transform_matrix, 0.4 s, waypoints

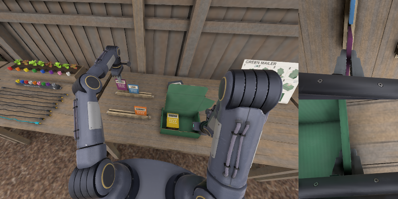R 424 -254 23, 48 0 -88, 0 -100 0, 9. L 663 318 146, 0 0 -100, -100 0 0, 7. Base. Head 8 50. Camera 49 12 700, 64 9 -77, 14 -99 0
right matrix: 0.880 -0.005 0.476 0.424 -0.005 -1.000 -0.001 -0.254 0.476 -0.001 -0.880 0.023; gripper: 0.009
left matrix: 0.000 -1.000 -0.004 0.663 -1.000 0.000 -0.003 0.318 0.003 0.004 -1.000 0.146; gripper: 0.007
base: 0.000 0.000 0.000
head: 0.138 0.873

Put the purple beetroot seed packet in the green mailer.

right matrix: 0.863 0.005 0.506 0.424 0.005 -1.000 0.001 -0.254 0.506 0.001 -0.863 0.019; gripper: 0.000
left matrix: 0.001 -1.000 0.001 0.663 -1.000 -0.001 -0.002 0.317 0.002 -0.001 -1.000 0.149
base: 0.000 0.001 0.000
head: 0.137 0.873
